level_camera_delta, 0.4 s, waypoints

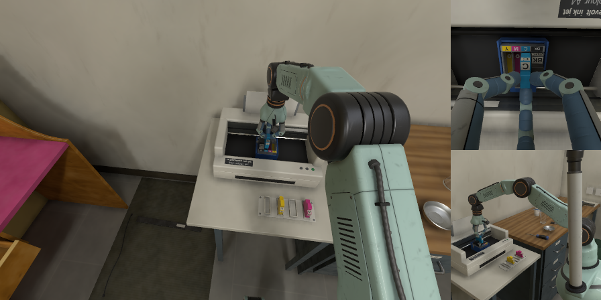R 167 583 548, 1 100 -1, -81 1 59, 13, tips 0 -16 146, 12 7 146, -12 7 146. Base. Camera 751, 0 78 63, 100 0 0

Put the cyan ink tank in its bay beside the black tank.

R501508505500500500488t500508496i490493494m509495495
